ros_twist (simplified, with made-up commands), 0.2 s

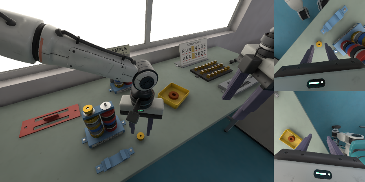R 377 -320 1052, 0 0 -100, -98 21 0, 69. L 399 -40 905, 0 0 -100, 22 98 0, 48. Base. Head -4 41. Camera 154 -7 1329, 75 -6 -66, -8 -100 0

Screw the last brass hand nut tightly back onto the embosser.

right_twist: {linear: {x: 0.000, y: 0.000, z: 0.000}, angular: {x: 0.00, y: 0.00, z: 0.00}}
right_gripper: {position: 0.069}
left_twist: {linear: {x: -0.001, y: -0.003, z: -0.002}, angular: {x: -0.01, y: 0.01, z: 0.06}}
left_gripper: {position: 0.048}
cmd_vel: {linear: {x: 0.000, y: 0.000}, angular: {z: 0.00}}
head: {pan: 0.00, tilt: 0.00}
